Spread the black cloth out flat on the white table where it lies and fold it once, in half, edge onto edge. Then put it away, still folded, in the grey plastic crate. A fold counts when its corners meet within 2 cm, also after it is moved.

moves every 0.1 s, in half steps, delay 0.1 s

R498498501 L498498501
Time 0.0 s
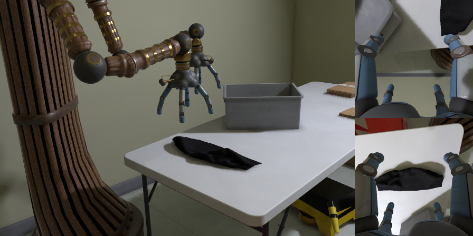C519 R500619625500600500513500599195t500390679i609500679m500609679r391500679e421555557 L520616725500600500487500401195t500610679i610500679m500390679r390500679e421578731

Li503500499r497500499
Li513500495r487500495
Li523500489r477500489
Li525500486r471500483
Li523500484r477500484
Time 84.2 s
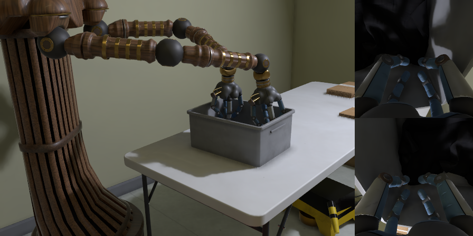C519 R594644639517599500498501600040t500470679i530500679m500530679r470500679e486552602 L552643680500599516400500499039t500530679i530500679m500470679r470500679e501543754

hold
hold
hold
hold
R492496497 L496498497
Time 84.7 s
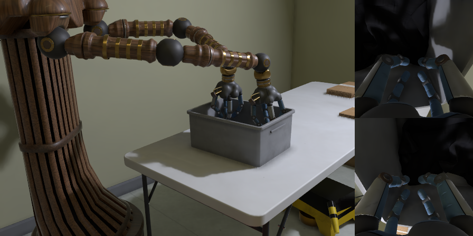C519 R594644639516599499498501600040t500470679i530500679m500530679r470500679e486552604 L552643680499599516400499499039t500530679i530500679m500470679r470500679e501543754

R491496495
L496500497
hold
hold
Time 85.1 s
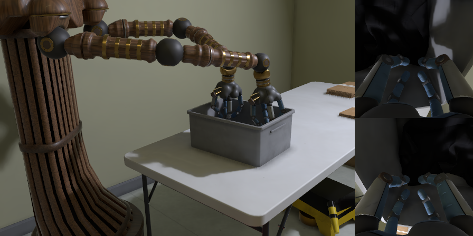C519 R594643638516599499498501600040t500470679i530500679m500530679r470500679e486552602 L552644679499599516400499499039t500530679i530500679m500470679r470500679e501543754

R496494500 L497496499t500501500i501500500m500499500r499500500
R492476497501500502500 L498496496497500499500t500507500i506500500m500493500r494500500
R490454493500500504500 L500496491496500500500t500512500i512500500m500488500r488500500
R489428490502500508500 L503494488496500500500t500516500i516500500m500484500r484500500
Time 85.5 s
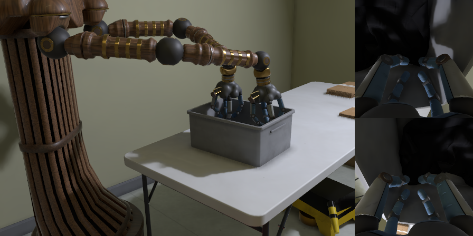C519 R593640638515599499498501600040t500470679i530500679m500530679r470500679e486551601 L552643679499599515400500499046t500533679i533500679m500467679r468500679e501543754

R484410485502500510500 L504494485493500499500t500517500i518500500m500482500r481500500
R476404478501500511500 L507492481493500499500t500518500i519500500m500481500r481500500
R467410471501500511500e500454480 L508492479491500500500t500513500i515500500m500485500r485500500
R451432457502500508500 L509492476490500498500
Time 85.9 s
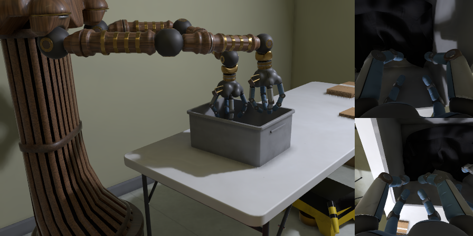C519 R590622634508600500498500600040t500470679i530500679m500530679r470500679e486542598 L554642675499600510400499499089t500555679i553500679m500447679r446500679e501544754

R437456441501500506500 L512492474490500498500t500503500
R428474432 L514492469488500499500
R425482429e466482403 L516494468489500501500e501510478
R423484430500500504500e460484409 L519494469
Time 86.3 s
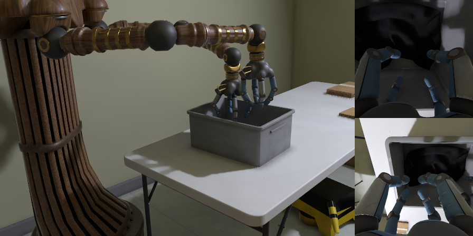C519 R574612619505600500498500600040t500470679i530500679m500530679r470500679e478532570 L558641668499600501400499499100t500560679i560500679m500440679r440500679e501546752

R423484430e456484415 L520494471497500499500
R423486430502500504500e454484420 L520498473
R423486430501500506500 L522498472
R425484429 L522496472
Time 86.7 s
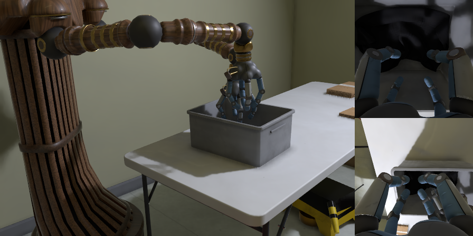C519 R560610606504600500498500600040t500470679i530500679m500530679r470500679e469528554 L562641662499600500400499499100t500560679i560500679m500440679r440500679e502546746

R426486431 L523498474
R422486433e444490436 L523498474
R420486433500500504500e443482443 L523498474
R418488439e439488445 L521498475
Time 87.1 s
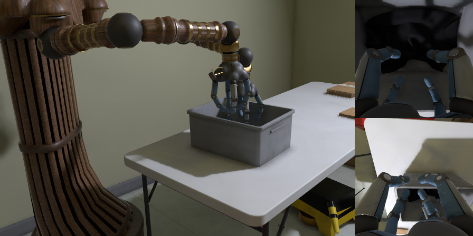C519 R543607590503600500498500600040t500470679i530500679m500530679r470500679e455525537 L568640655499600500400499499100t500560679i560500679m500440679r440500679e502548736

R415490445500500504500e435494446 L523500478
R412490448e429492447 L524498495
R408492455e426490451 L521498517
R404496461e426492455 L522496527
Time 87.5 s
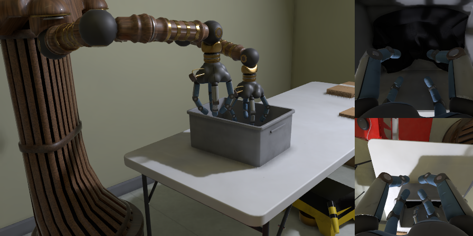C519 R524605578501600500498500600040t500470679i530500679m500530679r470500679e438521523 L574640652499600500400499499100t500560679i560500679m500440679r440500679e502549726

R403498466e423494459 L523498531499498498500
R402498469e423496463 L526498537499494498500
R402500470e420500465 L530498546499492498500
R413500474e427498472 L535498556500488500500
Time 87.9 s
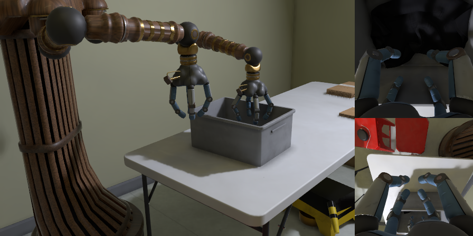C519 R503604570501600499498501600040t500470679i530500679m500530679r470500679e419518513 L579640658500600500400500496099t500560679i560500679m501441679r441501679e502550727

R424500480e437500479 L537500560500486500500
R445498486e454498486 L540500567500486500500r499498500
R461498492e469502490 L544500575500486500500
R479498497e487502495 L542500580496484497500m498499500r498498500
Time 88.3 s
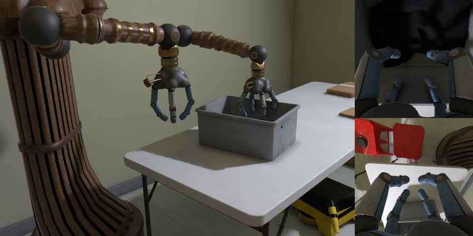C519 R488604565501600500498500600040t500470679i530500679m500530679r470500679e403517508 L588640671500600500401500486099t500560679i560500679m501441679r441501679e502551729

Re502504499 L538500582495484494500
L537500584495484494500
L534498583495484494500
L530498583495482494500r498499501
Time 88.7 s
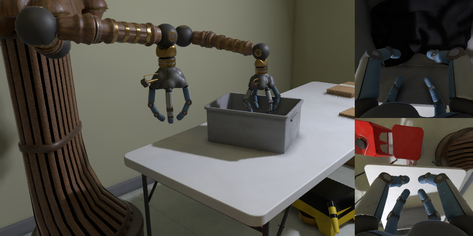C519 R487604565500600500498500600040t500470679i530500679m500530679r470500679e401517507 L597640688504600498403503475099t500560679i560500679m500441679r441500679e502551735

L527500587495482494500m499499500
L525500587495484494500e496502535
L523500587495484494500
L522498589497484493500m500499500
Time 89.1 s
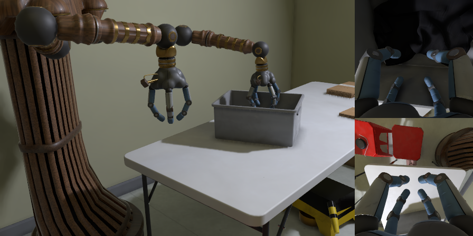C519 R487604565500600500498500600040t500470679i530500679m500530679r470500679e401517507 L604640705509600497408507463099t500560679i560500679m500441679r440500680e501552745

L519500588497484495500r500499499
L515498588497484495500m499499500
L513498589496484495500r500500499
L512498592496484495500e491502528
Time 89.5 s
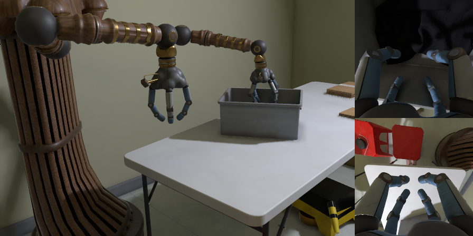C519 R487604565500600500498500600040t500470679i530500679m500530679r470500679e401517507 L609640724514599497413510452099t500560679i560500679m501441679r441500679e500552755

L508500589497484495500
L505498586497484495500
L502500581498484496500m498498500
L500498566498488496500m497498500
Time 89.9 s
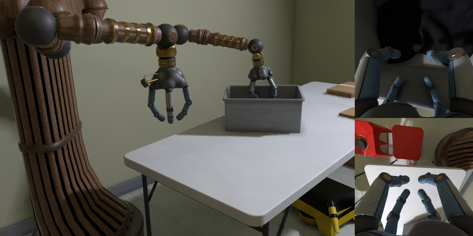C519 R487604565500600500498500600040t500470679i530500679m500530679r470500679e401517507 L611640742518598497420513442099t500560679i560500679m501441679r441500679e498552765

L498498547499492498500
L497498528
hold
Lr499499501
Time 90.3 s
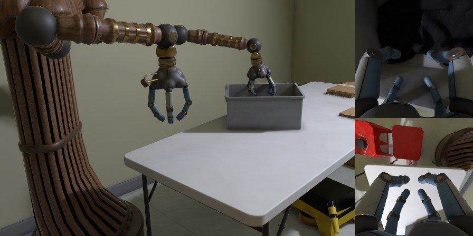C519 R487604565500600500498500600040t500470679i530500679m500530679r470500679e401517507 L612641751519598498423514438099t500560679i560500679m500441679r440500678e496553769

hold
Lr500499501
hold
R500498504 Lr501500500
R500500504
L496498502m500498501
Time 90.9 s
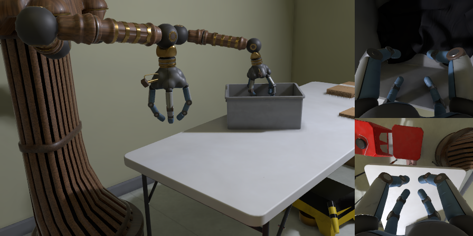C519 R487604565500600500498500600040t500470679i530500679m500530679r470500679e401517507 L612641751519598498423514438100t500560679i560500679m499440679r440499680e496553769

R499498503
Lr500500499
hold
L494494492
L493484477m501500499
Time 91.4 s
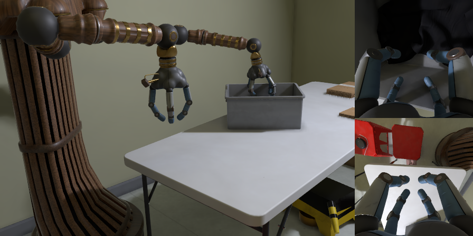C519 R487604565500600500498500600040t500470679i530500679m500530679r470500679e401517507 L612641751519598498423514438101t500560679i560500679m499439680r440500679e496553769

L489470472m501501499e504480494
L482454475
L474438488m500501500
R496498502 L467422496
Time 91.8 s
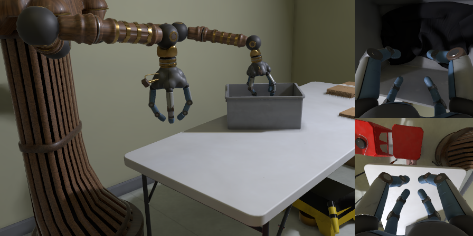C519 R487605565500600500498500600040t500470679i530500679m500530679r470500679e402517507 L609633745519598498423514438100t500560679i560500679m500440679r440500679e495546775

L459416502e485450544
L448420507497500504500e481446544
L434426511499500507500
L421436515500502513500
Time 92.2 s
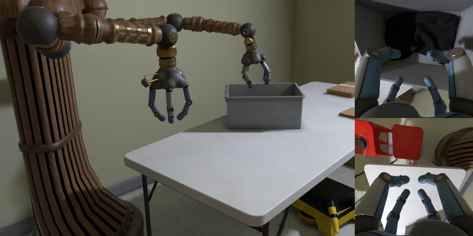C519 R487605565500600500498500600040t500470679i530500679m500530679r470500679e401517507 L599616745518598498423513437100t500560679i560500679m500440679r440500679e488533788

L414444518501502517500
L410450520501502517500e472466539
L414452518499502516500e469466539
L423458518500502515500e472474531
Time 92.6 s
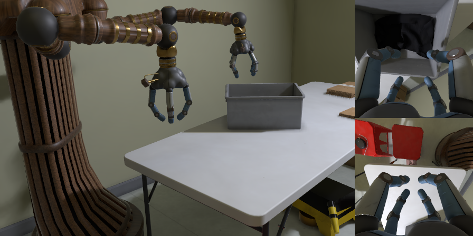C519 R487604565500600500498500600040t500470679i530500679m500530679r470500679e402517507 L580603749509600499421506439100t500560679i560500679m500440679r440500679e480524799

L437468516501502513500e481482520
L454476510500502509500e488486512
L471484505499502507500
L486492504
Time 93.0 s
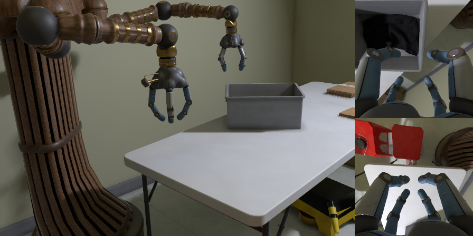C519 R487604565500600500498500600040t500470679i530500679m500530679r470500679e402517507 L569598752502600500420502440100t500560679i560500679m500440679r440500679e476520804

hold
hold
hold
hold
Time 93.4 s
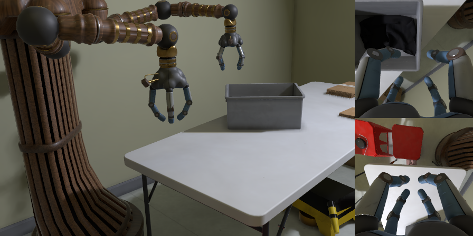C519 R487605565500600500498500600040t500470679i530500679m500530679r470500679e402517507 L567597752501600499420500440100t500560679i560500679m500440679r440500679e476520804

hold
hold
hold
hold
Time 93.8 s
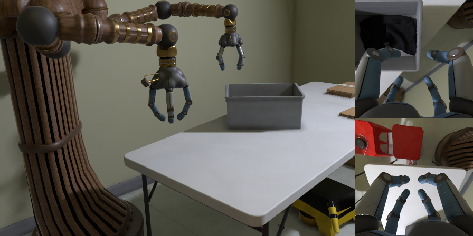C519 R487604565500600500498500600040t500470679i530500679m500530679r470500679e402517507 L567597752500600499420500440100t500560679i560500679m500440679r440500679e476520804

hold
hold
hold
hold
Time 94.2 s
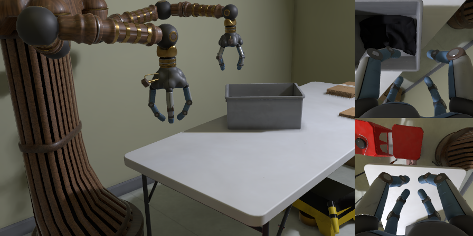C519 R487604565500600500498500600040t500470679i530500679m500530679r470500679e402517507 L567597752500600499420500440100t500560679i560500679m500440679r440500679e476520804

done
